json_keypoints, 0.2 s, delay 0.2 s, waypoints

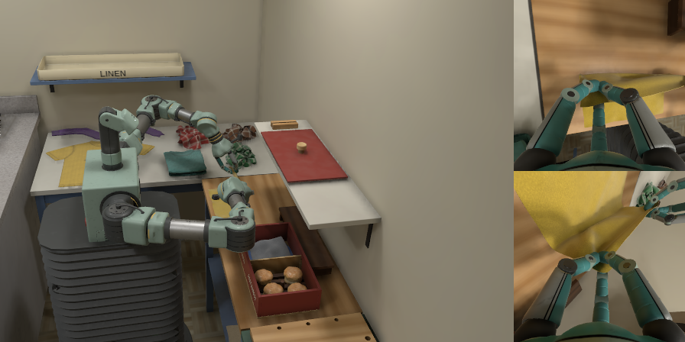R 504 110 103, 37 72 -58, 43 42 80, 0, tips 0 -6 147, 5 2 148, -3 8 149. L 504 321 105, 47 -20 -86, 39 -82 41, 0, tips 0 5 148, 6 -3 149, -7 -5 148. Base. Camera 127 -1540 1156, 22 85 -49, 97 -22 4
{"right": {"points": [459.1, 23.4, 172.9, 499.5, 106.1, 95.4, 508.2, 114.5, 111.4], "thumb": [0.0, -5.9, 147.3], "index": [5.5, 1.9, 148.5], "middle": [-3.4, 8.3, 148.6]}, "left": {"points": [447.8, 345.1, 208.3, 508.2, 312.3, 109.4, 500.3, 328.8, 101.2], "thumb": [0.0, 5.2, 148.0], "index": [6.5, -2.7, 148.8], "middle": [-7.4, -5.4, 148.4]}, "base": [0.0, 0.0, 0.000]}

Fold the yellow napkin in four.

{"right": {"points": [430.3, 24.2, 164.2, 464.3, 98.5, 72.2, 486.7, 122.0, 115.4], "thumb": [0.0, 17.8, 131.6], "index": [-25.4, -14.6, 122.5], "middle": [24.2, -13.7, 122.5]}, "left": {"points": [423.1, 345.8, 201.0, 486.7, 299.0, 106.6, 464.8, 343.7, 85.2], "thumb": [0.0, -20.1, 132.1], "index": [-25.0, 14.7, 122.7], "middle": [22.6, 13.5, 123.8]}, "base": [0.0, 0.8, 0.000]}
